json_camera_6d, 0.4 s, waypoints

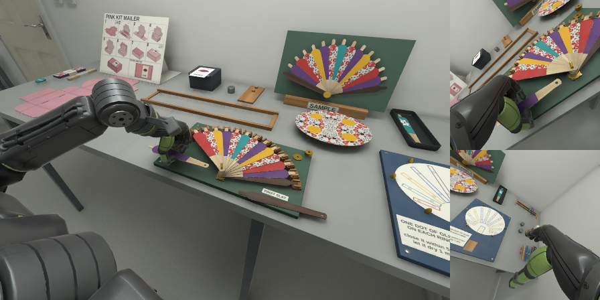R 557 47 83, 0 77 64, 58 -52 63, 96, tips 15 -12 123, 21 106 124, 4 106 125, -13 107 122, -28 104 102. L -122 16 536, 0 77 64, -48 56 -67, 13, tips 17 -24 106, 18 -60 108, 6 -43 69, -10 -40 62, -21 -40 56. Base. Head 35 40. Camera 1252, 0 -77 -64
{"right": {"position": [0.557, 0.047, 0.083], "rotation": [-0.816, -0.370, 0.443, 0.578, -0.520, 0.629], "gripper": 0.096, "thumb": [0.015, -0.012, 0.123], "index": [0.021, 0.106, 0.124], "middle": [0.004, 0.106, 0.125], "ring": [-0.013, 0.107, 0.122], "little": [-0.028, 0.104, 0.102]}, "left": {"position": [-0.122, 0.016, 0.536], "rotation": [0.876, 0.311, -0.369, -0.483, 0.560, -0.673], "gripper": 0.013, "thumb": [0.017, -0.024, 0.106], "index": [0.018, -0.060, 0.108], "middle": [0.006, -0.043, 0.069], "ring": [-0.010, -0.040, 0.062], "little": [-0.021, -0.040, 0.056]}, "base": [0.000, 0.000, 0.000], "head": [0.616, 0.693]}

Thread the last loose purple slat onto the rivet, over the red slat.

{"right": {"position": [0.557, 0.047, 0.084], "rotation": [-0.816, -0.370, 0.443, 0.578, -0.520, 0.629], "gripper": 0.096, "thumb": [0.015, -0.012, 0.123], "index": [0.021, 0.106, 0.124], "middle": [0.004, 0.106, 0.125], "ring": [-0.013, 0.107, 0.122], "little": [-0.028, 0.104, 0.102]}, "left": {"position": [-0.123, 0.002, 0.525], "rotation": [0.871, 0.317, -0.375, -0.491, 0.556, -0.671], "gripper": 0.010, "thumb": [0.017, -0.026, 0.106], "index": [0.018, -0.058, 0.107], "middle": [0.006, -0.043, 0.069], "ring": [-0.010, -0.040, 0.062], "little": [-0.021, -0.040, 0.056]}, "base": [0.001, 0.000, 0.000], "head": [0.616, 0.693]}
